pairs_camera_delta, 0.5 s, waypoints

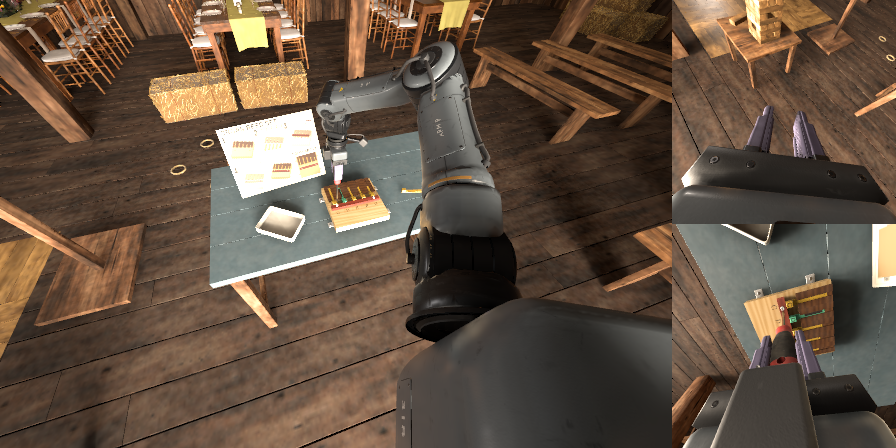R 3 -189 883, 0 60 80, -23 -78 58, 33. L -300 995 64, -71 9 70, 44 -72 54, 30. Head -80 53. Camera 819, 0 -60 -80

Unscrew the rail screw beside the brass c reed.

R: position x=+2 y=-1 z=+0 rotation rx=-0.4 ry=+39.8 rz=+52.9 grip=-32 | L: position x=+0 y=+0 z=+0
